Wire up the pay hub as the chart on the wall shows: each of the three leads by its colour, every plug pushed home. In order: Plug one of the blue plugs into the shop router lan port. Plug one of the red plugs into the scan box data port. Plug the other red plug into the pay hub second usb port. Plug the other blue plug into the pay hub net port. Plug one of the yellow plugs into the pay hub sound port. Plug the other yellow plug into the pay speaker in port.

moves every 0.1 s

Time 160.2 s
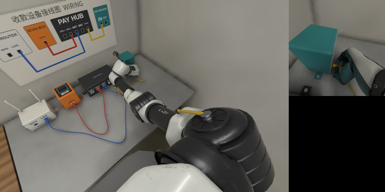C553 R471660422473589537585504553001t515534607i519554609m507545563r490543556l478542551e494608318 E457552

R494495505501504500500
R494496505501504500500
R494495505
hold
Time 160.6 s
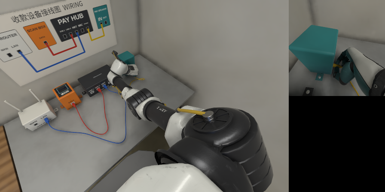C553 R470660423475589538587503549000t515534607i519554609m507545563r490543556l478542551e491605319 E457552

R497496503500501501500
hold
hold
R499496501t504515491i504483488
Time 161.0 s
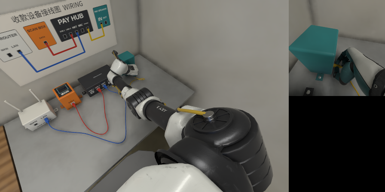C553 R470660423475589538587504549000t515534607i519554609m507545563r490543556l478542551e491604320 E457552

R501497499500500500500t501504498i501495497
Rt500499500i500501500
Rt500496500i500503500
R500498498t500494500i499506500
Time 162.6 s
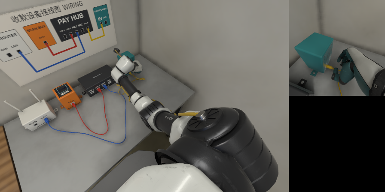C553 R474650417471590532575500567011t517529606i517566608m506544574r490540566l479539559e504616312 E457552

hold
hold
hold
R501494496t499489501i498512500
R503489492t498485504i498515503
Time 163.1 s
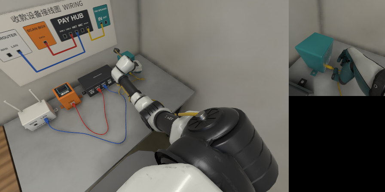C553 R475649417471590532574500567014t517527607i517568608m506544574r490540566l479539559e504616312 E457552

R505482485t498487503
R506477479t499493502
R506474472
R505473467
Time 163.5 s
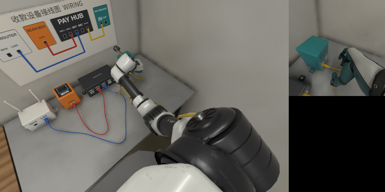C553 R476643411471590532574500567033t515514610i515580610m506544574r490540566l479539559e509620308 E457552

R504474464500500500500
R504476465
R503482473
R502488482
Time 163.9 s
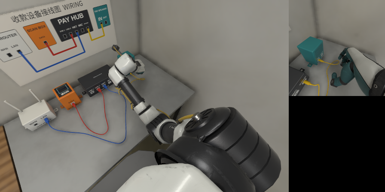C553 R478633397471590533574500567034t515514610i515581611m506544574r490540566l479539559e511625301 E457552

R501493491
hold
R499498498
hold
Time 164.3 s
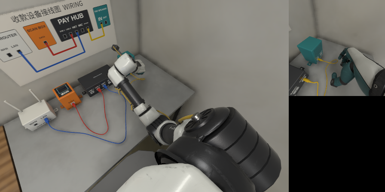C553 R479631394471590532574500567034t515514610i515581611m506544574r490540566l479539559e511625301 E457552

hold
hold
hold
hold
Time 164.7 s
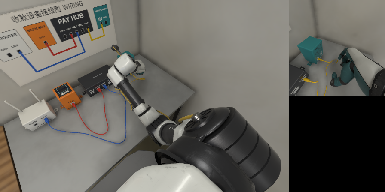C553 R479631394471590532574500567034t515514610i515581611m506544574r490540566l479539559e511625301 E457552

hold
hold
hold
hold
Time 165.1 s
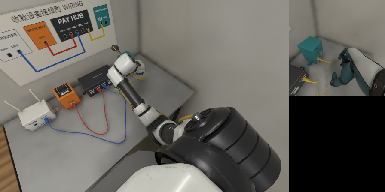C553 R479631394471590532574500567034t515514610i515581611m506544574r490540566l479539559e511625301 E457552

done
